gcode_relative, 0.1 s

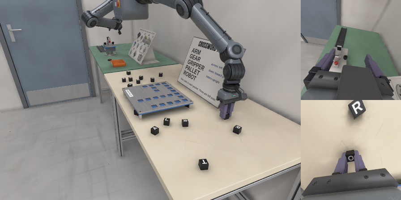R 208 -798 861, 0 0 -100, -100 -3 0, 24. L 0 637 1109, 0 91 -42, 100 0 -1, 94. Base. Camera -383 -1396 1324, 31 84 -45, 94 -35 -2

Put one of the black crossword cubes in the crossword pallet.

T1 G91 G1 X-7.3 Y5.9 Z11.1 A0.0 B0.0 C-3.5 S15.5
